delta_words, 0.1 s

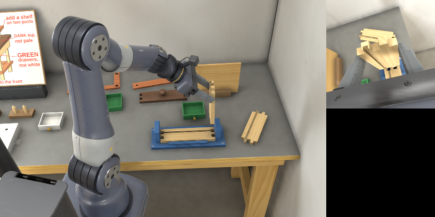R 101 756 850, 76 65 2, 1 1 -100, 59. Base. Camera 984, -5 69 72, 100 6 0

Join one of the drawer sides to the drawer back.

R down 5 near 1 tipnear 1 close 9 B500500500
